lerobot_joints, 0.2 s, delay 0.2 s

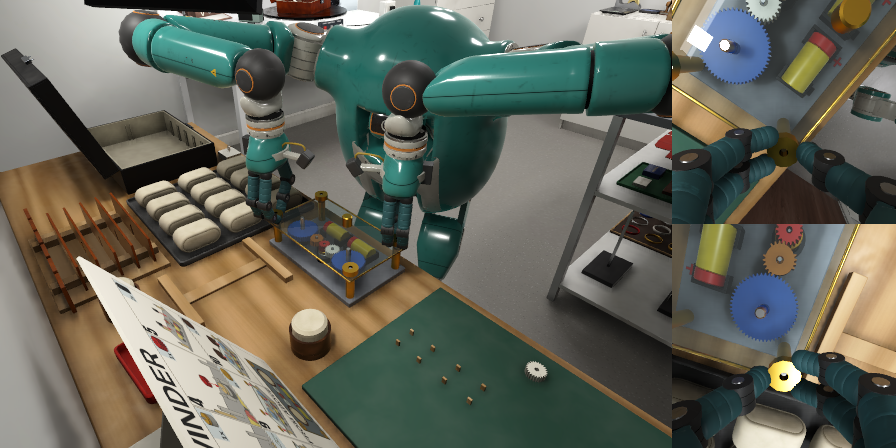R joints 120 65 -77 120 101 -87 82, 428 -113 877, 0 0 -100, 100 0 0, 13, tips 0 -18 145, 12 14 146, -12 12 146. L joints 128 65 -86 124 -76 81 -83, 405 106 879, -1 0 -100, -98 -20 1, 13, tips 0 17 145, 12 -12 146, -12 -13 146. Torso joints 359. Base. Camera 953 273 1291, -73 -37 -57, -45 89 -1
{"right_j1.pos": 119.7, "right_j2.pos": 64.5, "right_j3.pos": -77.0, "right_j4.pos": 120.4, "right_j5.pos": 101.0, "right_j6.pos": -86.5, "right_j7.pos": 82.3, "right_grip.pos": 11, "right_thumb_x.pos": 0.0, "right_thumb_y.pos": -17.7, "right_thumb_z.pos": 144.8, "right_index_x.pos": 11.5, "right_index_y.pos": 13.6, "right_index_z.pos": 146.3, "right_middle_x.pos": -11.5, "right_middle_y.pos": 12.0, "right_middle_z.pos": 145.9, "left_j1.pos": 128.1, "left_j2.pos": 64.7, "left_j3.pos": -86.0, "left_j4.pos": 124.1, "left_j5.pos": -75.6, "left_j6.pos": 80.7, "left_j7.pos": -83.1, "left_grip.pos": 10, "left_thumb_x.pos": 0.0, "left_thumb_y.pos": 17.4, "left_thumb_z.pos": 145.0, "left_index_x.pos": 11.5, "left_index_y.pos": -12.0, "left_index_z.pos": 146.0, "left_middle_x.pos": -11.5, "left_middle_y.pos": -13.4, "left_middle_z.pos": 146.2, "t1.pos": 359.1, "forward.pos": 0.0, "left.pos": 0.0, "turn_left.pos": 0.0}

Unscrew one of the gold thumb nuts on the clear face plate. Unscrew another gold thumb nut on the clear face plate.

{"right_j1.pos": 117.6, "right_j2.pos": 63.9, "right_j3.pos": -74.1, "right_j4.pos": 120.3, "right_j5.pos": 100.3, "right_j6.pos": -88.6, "right_j7.pos": 27.5, "right_grip.pos": 0, "right_thumb_x.pos": 0.0, "right_thumb_y.pos": 2.8, "right_thumb_z.pos": 135.3, "right_index_x.pos": 11.5, "right_index_y.pos": -2.2, "right_index_z.pos": 139.5, "right_middle_x.pos": -11.5, "right_middle_y.pos": -2.5, "right_middle_z.pos": 139.1, "left_j1.pos": 132.0, "left_j2.pos": 65.0, "left_j3.pos": -90.6, "left_j4.pos": 124.2, "left_j5.pos": -74.4, "left_j6.pos": 78.0, "left_j7.pos": -28.6, "left_grip.pos": 0, "left_thumb_x.pos": 0.0, "left_thumb_y.pos": -2.5, "left_thumb_z.pos": 136.0, "left_index_x.pos": 11.5, "left_index_y.pos": 3.1, "left_index_z.pos": 139.1, "left_middle_x.pos": -11.5, "left_middle_y.pos": 2.8, "left_middle_z.pos": 139.2, "t1.pos": 359.2, "forward.pos": 0.1, "left.pos": 0.0, "turn_left.pos": 0.0}
